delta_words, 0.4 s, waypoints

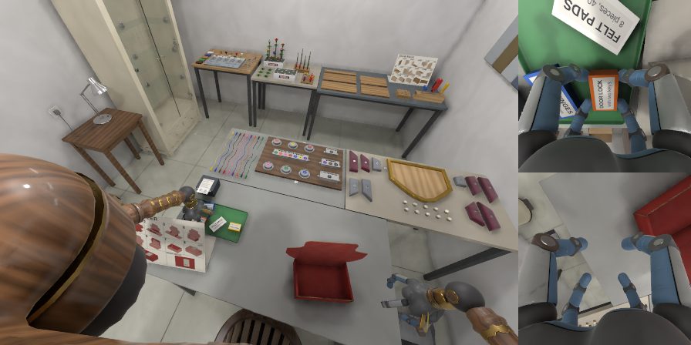R 561 953 121, -11 99 9, -15 -10 98, 90, tips 0 -55 179, 54 0 178, 0 55 179, -54 0 179. L -357 1104 552, 0 100 0, 48 0 -88, 70, tips 0 44 178, 47 -2 178, 1 -45 177, -45 2 177. Base. Camera 1131, 0 77 64, 100 0 0

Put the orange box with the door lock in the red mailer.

R right 0 open 1t500500500i500500500m500500500r500500500 L up 28 close 15t500492497i486505496m497512497r511495497 B500500500
